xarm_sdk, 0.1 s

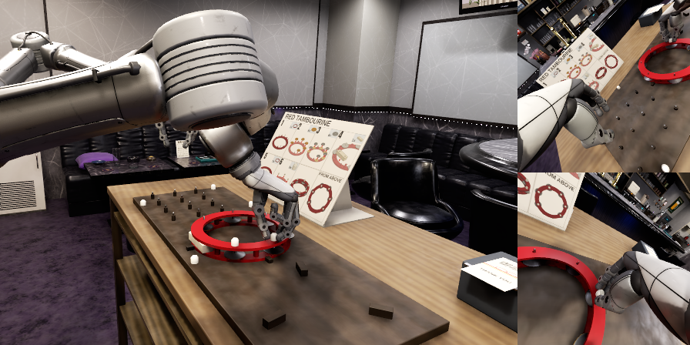R 653 -146 67, 0 0 -100, 94 -35 0, 10, tips 16 36 135, 26 63 136, 6 61 135, -11 46 62. L 560 276 193, 0 0 -100, -94 35 0, 36, tips 14 -25 134, 26 -77 136, 7 -76 135, -11 -43 71. Camera 283 -794 376, 44 87 -24, 89 -45 3
right.set_servo_cartesian([652.7, -146.2, 66.8, -180.0, -0.1, 69.8])
right.set_gripper_position(79)
right.move_thumb(16.1, 36.1, 134.7)
right.move_index(26.4, 62.9, 136.5)
right.move_middle(6.3, 61.1, 135.5)
right.move_ring(-10.7, 45.6, 61.9)
left.set_servo_cartesian([560.1, 276.0, 192.5, -179.9, 0.3, -110.2])
left.set_gripper_position(292)
left.move_thumb(14.4, -24.9, 133.9)
left.move_index(26.2, -76.9, 135.7)
left.move_middle(7.1, -76.4, 135.2)
left.move_ring(-10.8, -43.5, 71.3)

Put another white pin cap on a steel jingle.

right.set_servo_cartesian([652.9, -145.9, 67.0, -180.0, -0.1, 69.8])
right.set_gripper_position(163)
right.move_thumb(15.1, 30.1, 134.7)
right.move_index(25.4, 70.9, 136.5)
right.move_middle(6.3, 70.1, 135.5)
right.move_ring(-10.7, 44.6, 64.9)
left.set_servo_cartesian([560.0, 276.0, 192.6, -179.9, 0.3, -110.2])
left.set_gripper_position(295)
left.move_thumb(14.0, -24.0, 133.9)
left.move_ring(-10.8, -43.5, 71.4)
